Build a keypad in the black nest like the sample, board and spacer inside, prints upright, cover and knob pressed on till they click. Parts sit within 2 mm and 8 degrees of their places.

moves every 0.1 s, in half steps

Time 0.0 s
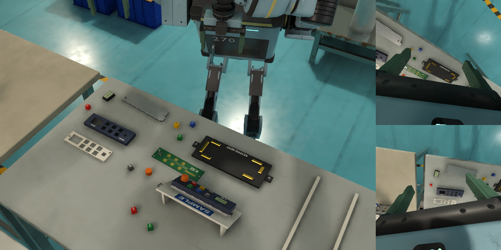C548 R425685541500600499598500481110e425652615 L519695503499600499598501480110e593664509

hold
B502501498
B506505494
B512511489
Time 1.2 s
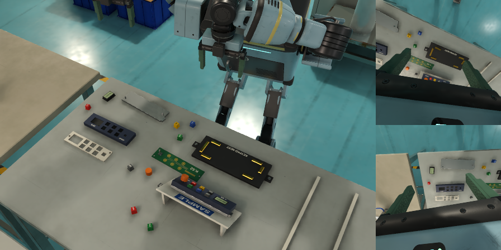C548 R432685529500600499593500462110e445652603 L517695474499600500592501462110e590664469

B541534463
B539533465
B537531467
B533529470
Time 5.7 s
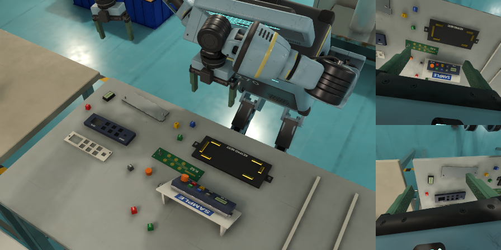C548 R427710539512599489594485470110e456681609 L509695448499600500584501446110e580664427

R504562496495468494500e471568505
R508560485494466496500e470566497
R513556476495464498500e468562489
R516552470496462500500e466558481
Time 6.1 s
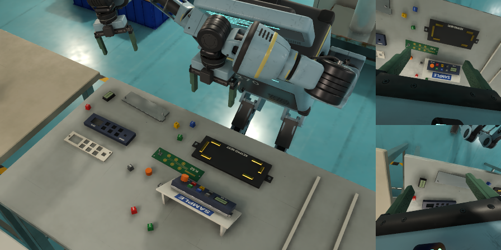C548 R429721537518598488598481492110e449696609 L509695448499600500584501446110e580664427

R516546465496460500500e466554477
R519540462495458503500e467544470
R521534458496458506500e467538465
R521528458497458508500e468532462
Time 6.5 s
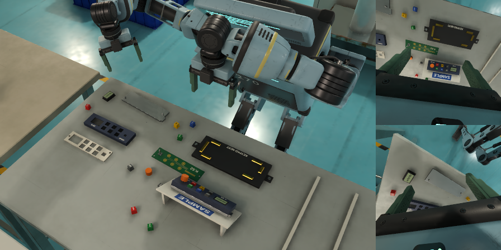C548 R433732528519598491595484527110e442706602 L509695448499600500584501446110e580664427

R521522458497460508500e469524460
R521516461498462510500e473514460
R520512463499462512500
R519510466501464511500
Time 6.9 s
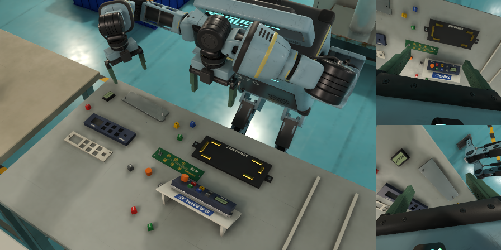C548 R437736520515599495585490552110e436710593 L509695448499600500584501446110e580664427

R516506470501468511500
R513502473501472511500e484496468 Le500500500
R513500476501476511500e488492472
R512500479501476511500e491492473
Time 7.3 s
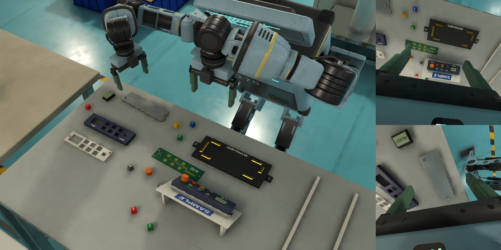C548 R440737514507600498572496569110e432710586 L509695448499600500584501446110e580664427

R510500484502480508500e493494477
R507500487501486506500e496494484
R504500491501490506500e497494490
hold
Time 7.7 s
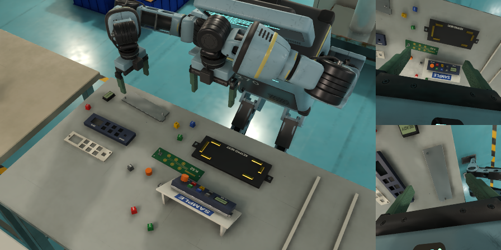C548 R442737511500600500561500579110e431708582 L509695448499600500584501446110e580664427

hold
hold
R502522499500498500468 L521512485500498500460
R503550496 L546524466500494500460
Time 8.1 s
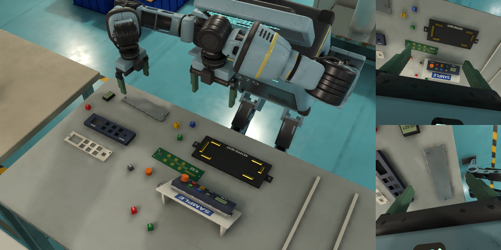C548 R442737510500600500561500579110e431709582 L510696448499600500584501446110e582665425

R503574496 L572536446500488500460
R503588496 L587544436500484500460e593524449
R502576499 L594548433502482499460e604528453
R502554499498498501500 L594546433502480499460e604532462
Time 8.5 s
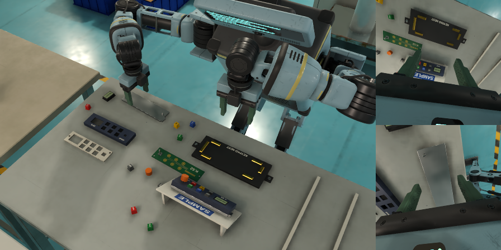C548 R443756510500600500560500580078e431712585 L529705434499600500590501456070e601670415

R502540499 L594548433499478498500e603538469
R500530500 L596550432499478498500e602542476
R498516501 L595548430501478497500e602542485
L595548430502476499500e599546493
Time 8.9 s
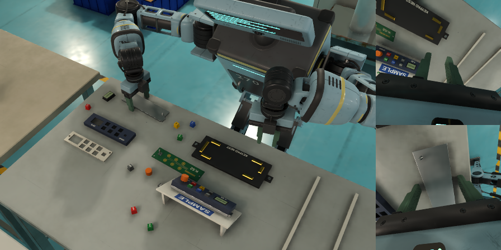C548 R443762510500600500559500580078e432713586 L549716418499600500596500472030e624679409

R500500500 L594548433500478500500e597546501
L594548433499480498500e594544509
L593548431499482498500
L590546435499482498500
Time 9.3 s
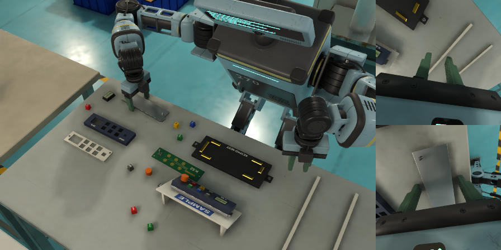C548 R443762510500600500559500580078e432713586 L570727403500600500599500488030e645690411

L574538447500486500500
L555528462500492500500
L529514477
hold
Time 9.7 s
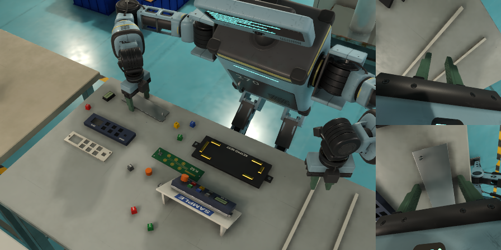C548 R443762510500600500559500580078e432713586 L583733394499600500600501495030e655696414

hold
hold
hold
hold
R500500500500500500460
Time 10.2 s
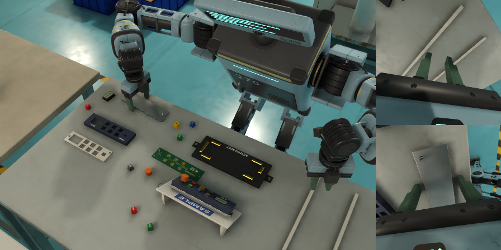C548 R443762510500600500559500580078e432713586 L583733394500600500600500495030e655696414

R500500500500500500460
R500500500500500500460
R500500500500500500460
R500500500500500500490
R500500500500500500490
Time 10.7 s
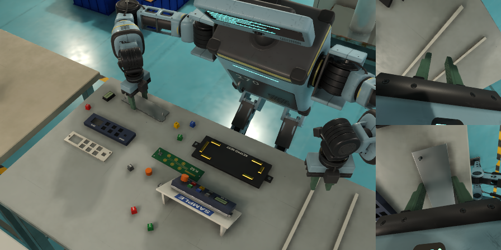C548 R443762510500600500559500580056e432713586 L583733394500600500600500495030e655696414

R502488499500500500490
R502464499
R520448481
R553448453
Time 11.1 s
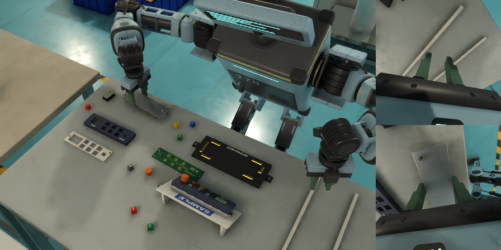C548 R445756508500600500560501580056e431712583 L582733394500600500600500495030e655696414

R580462431500498500500
R590480421e473484379 L502502499
R595492417501496497500e481486369
R595498417e496484361
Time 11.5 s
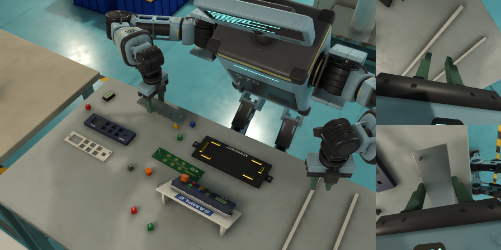C548 R463751492500600500558500581056e425709557 L583733394500600500600500495030e655696414

R597498416499496498500
R597496416
R596498419499496498500
R596496419e546490372
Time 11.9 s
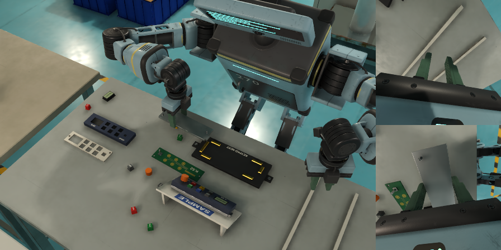C548 R484750473500600501556499583056e430707526 L583733394500600500600500495030e655696414

R597496416e557486377
R595496417497496499500e568488386
R595498417e573490396
R594500415e581492403
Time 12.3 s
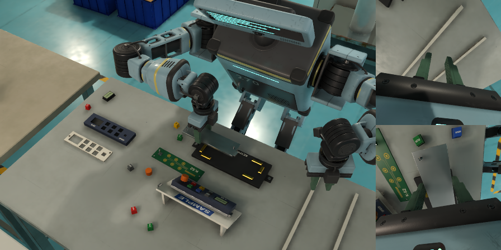C548 R506750455500600501554499584056e444704500 L583733394500600500600500495030e655696414

R581506426499498498500e573500423
R557518449e555510448
R530520471e528508475
R510510488e513506489
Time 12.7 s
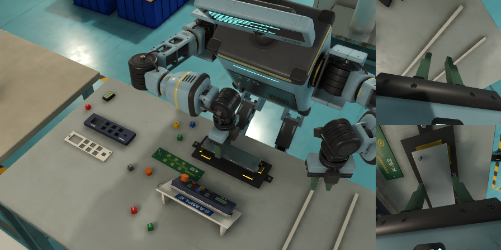C548 R519753444500600501554499584056e457705488 L583733394500600500600500495030e655696414

Re500500500
hold
hold
R499512498498498501500
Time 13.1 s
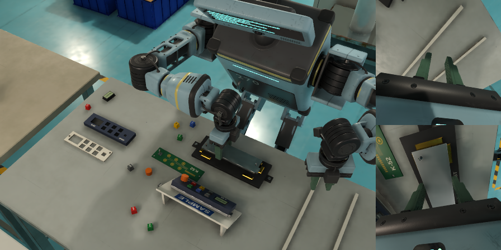C548 R519753443500600500554499584056e457705488 L583733394500600500600500495030e655696414

R501522497499496503500
R502516499
hold
hold
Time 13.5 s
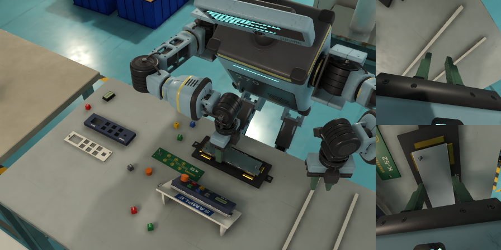C548 R519757443499600500552500585056e457706487 L583733394500600500600500495030e655696414

R500502500499502498500
R500506500
R501508502
R500508500
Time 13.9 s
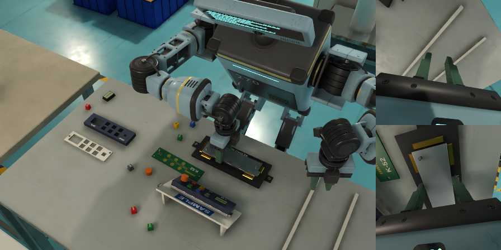C548 R520758443500600500553500585056e457707487 L583733394500600500600500495030e655696414

R500508500
R500506500
R500504500
hold
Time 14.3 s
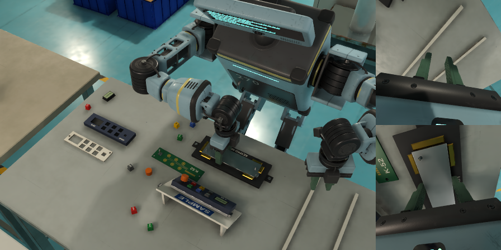C548 R519760443500600500553500585056e457708487 L583733394500600500600500495030e655696414

hold
R500500500500500500512
hold
hold
hold
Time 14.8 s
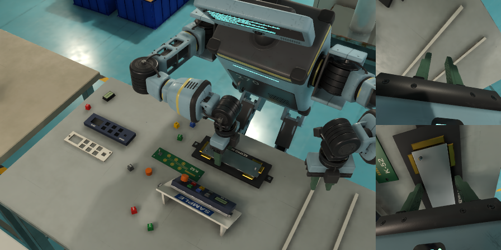C548 R519760443500600500553500585068e457708487 L583733394500600500600500495030e655696414

R500498500
R500480500
R491460500
R456458497
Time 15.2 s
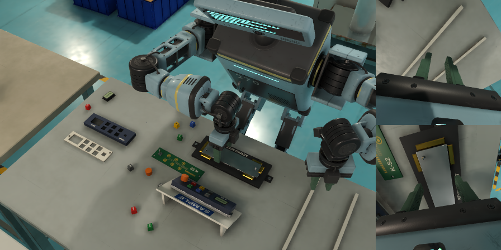C548 R519755443500600500553500585068e456706488 L583733394500600500600500495030e655696414

R418468496500502500500
R394480495500504500500
R385486493500506500500e447498555
R385488493e453494555
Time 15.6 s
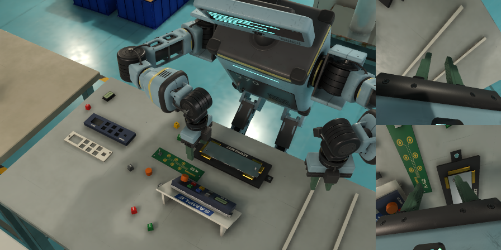C548 R498750442500600500555500583068e446705498 L583733394500600500600500495030e655696414

R390488495500504500500
R408490495500504500500
R434494497
R465496497
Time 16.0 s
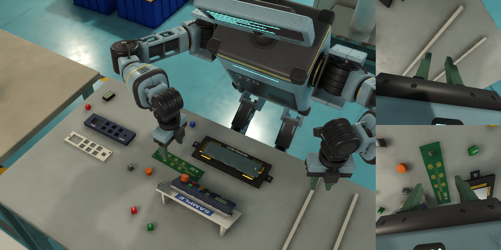C548 R477748441501600500557500582068e439705507 L583733394500600500600500495030e655696414

hold
hold
hold
hold
R502524499
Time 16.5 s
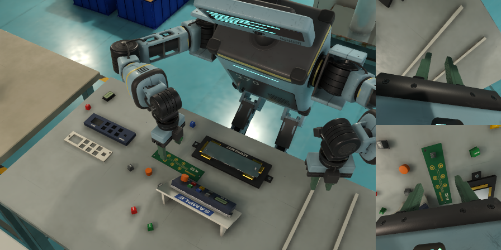C548 R476748441500600500557500582068e439705507 L583733394500600500600500495030e655696414

R504546498501500502500
R504552498
R501546497
R502540499e497514504
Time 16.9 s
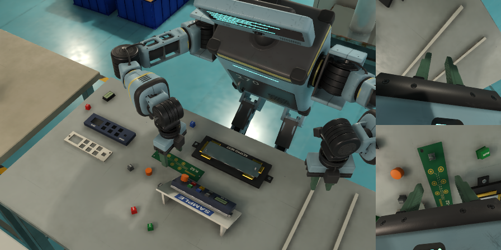C548 R477758440500600500557500582068e439710507 L583733394500600500600500495030e655696414

R500532500
R500518500
hold
hold
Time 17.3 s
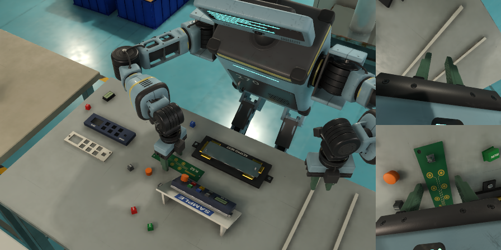C548 R477762440500600500557500582068e439711507 L583733394500600500600500495030e655696414

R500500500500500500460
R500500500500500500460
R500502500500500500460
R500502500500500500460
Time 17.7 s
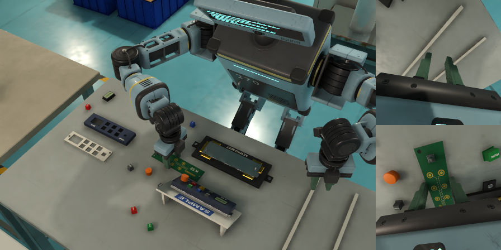C548 R477762440500600500557500582046e439711507 L583733394500600500600500495030e655696414

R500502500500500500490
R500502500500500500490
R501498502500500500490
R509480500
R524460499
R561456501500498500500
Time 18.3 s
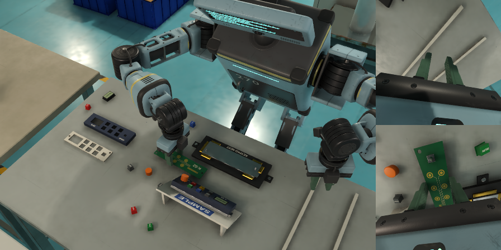C548 R479758440500600500557500582046e440710506 L583733394500600500600500495030e655696414

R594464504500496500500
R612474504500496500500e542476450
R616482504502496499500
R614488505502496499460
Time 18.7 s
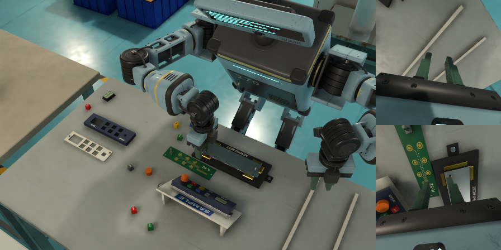C548 R505752441499600501554500584036e448705495 L583733394500600500600500495030e655696414

R600492504500498500464
R555496502
hold
hold
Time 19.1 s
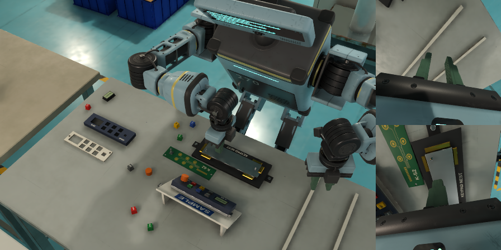C548 R515751442499600500554500584000e456704489 L583733394500600500600500495030e655696414

R487486502500500500540
R472474503500500500540
R441480503500502500540
R410494503500502500540
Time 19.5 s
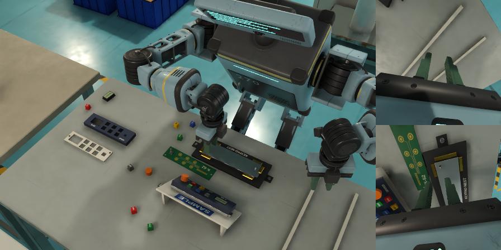C548 R509747442499600500555500584028e452703492 L583733394500600500600500495030e655696414

R397502504499502498534
R398504506
R420504504502502499500e467502541
R443502502
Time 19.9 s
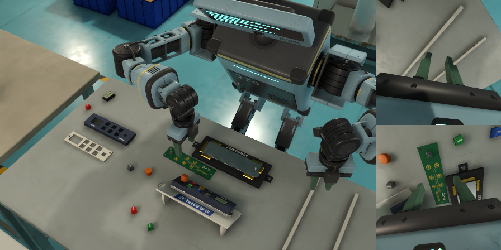C548 R486748443500600501556499583062e442705503 L583733394500600500600500495030e655696414

R471502501
R491502500
hold
hold
R503522496498502501500
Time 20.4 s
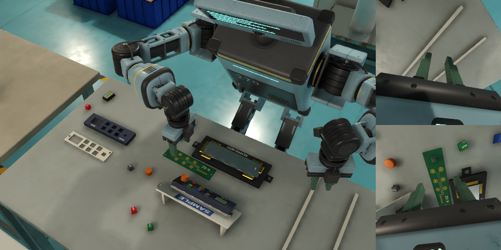C548 R484748443500600501556499583062e440705505 L583733394500600500600500495030e655696414

R504544496
R504552496
R503546496
R502540499
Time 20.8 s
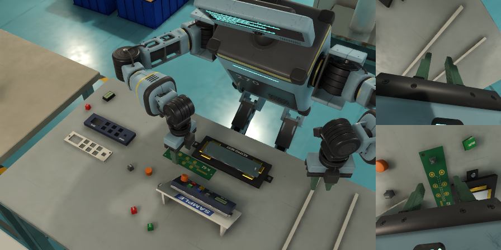C548 R485757442500600500557500582062e440710505 L583733394500600500600500495030e655696414

R500532500
R500518500
hold
hold
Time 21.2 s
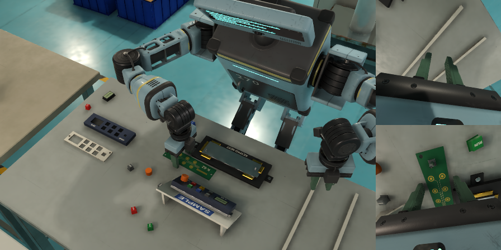C548 R485762442500600500557500582062e440713505 L583733394500600500600500495030e655696414

R500500500500500500460
R500500500500500500460
R500500500500500500460
R500500500500498500490
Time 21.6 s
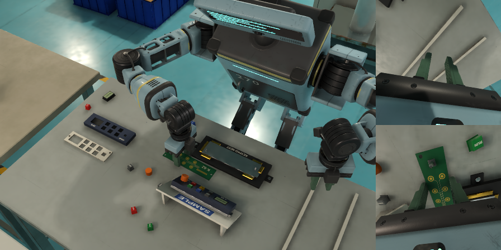C548 R485762442500600500557500582046e440713505 L583733394500600500600500495030e655696414

R500494500500498500490
R503472501500500500490e503480496
R513450500e507466492
R555444499500498500500
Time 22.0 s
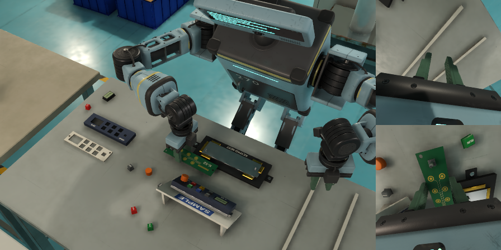C548 R487755442500600500556500583046e441709504 L583733394500600500600500495030e655696414

R598454500
R624474503500496500500
R629490503500496500500e563486437
R602510503e552494452
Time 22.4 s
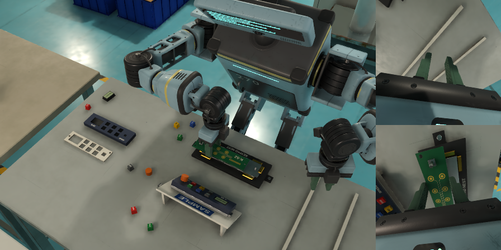C548 R514751443499600500554501584046e452705491 L583733394500600500600500495030e655696414

R568522502499498498500
R534518501
hold
hold
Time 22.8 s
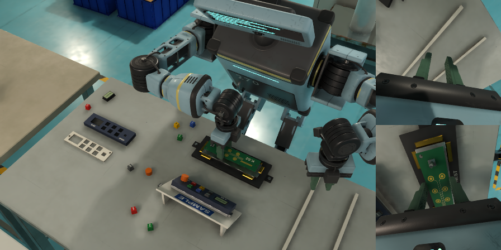C548 R520753443500600500553500585046e457706487 L583733394500600500600500495030e655696414

hold
R497502499
R497504499503502501500
R498508501
R501512502
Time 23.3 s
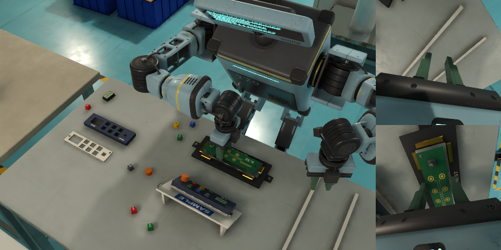C548 R520754443500600501554499584046e457706487 L583733394500600500600500495030e655696414

R500512500
R500512500
R500512500
R500512500
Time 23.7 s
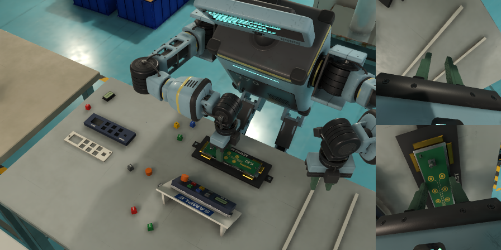C548 R520757443500600501554500584046e457708487 L583733394500600500600500495030e655696414

R500508500
hold
hold
R500504500500500500522
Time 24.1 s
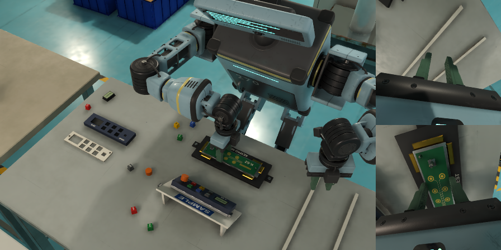C548 R520758443499600500554500584046e457708487 L583733394500600500600500495030e655696414

hold
hold
hold
R500486500
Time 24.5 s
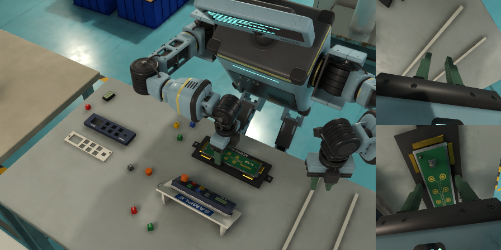C548 R520758443499600500554500584068e457709487 L583733394500600500600500495030e655697414

R498462501500504500500
R474452502500520500500
R432456507500546500500
R396470512500570500500e438482560
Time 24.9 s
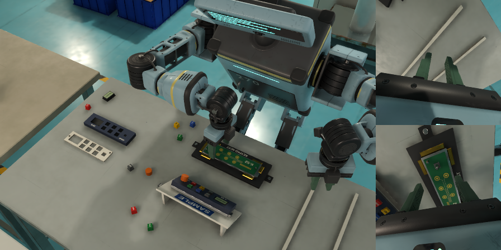C548 R513750443500600500568500574068e453705491 L583733394500600500600500495030e655696414

R377484514500584500500e433490572
R375496513500594500500e436498577
R375500513500602500500e445496574
R379500513500606500500
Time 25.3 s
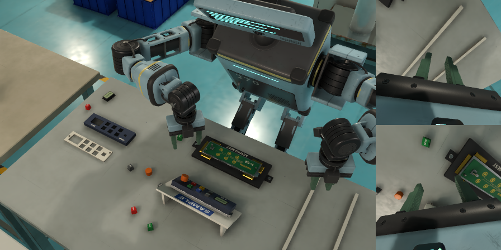C548 R486748447500600500599500512068e439703507 L583733394500600500600500495030e655696414

R384500513500606500500
R383502512501608502500
R386502513501608502500e475496553
R386500513500608500500e480494550
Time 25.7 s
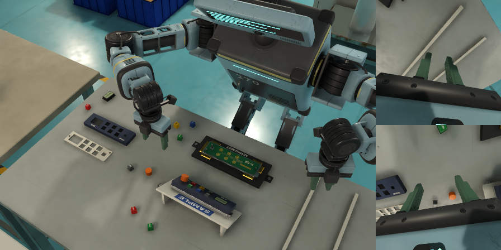C548 R460748449501600500577500436068e432703520 L583733394500600500600500495030e655697414

R384498513500608500500e483496542
R381500513501604502500
R377502513501602502500
R375500513499600503500
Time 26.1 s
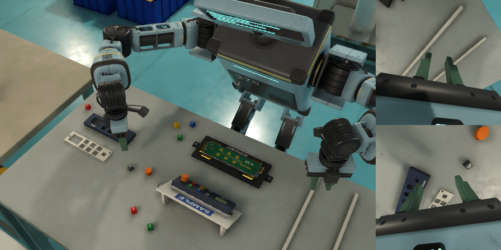C548 R434748452501600500506500400068e429704528 L583733394500600500600500495030e655696414

R377500513499592503500
R387500512499576503500e499496503
R411500509501554502500e502492495
R443498506500530500500
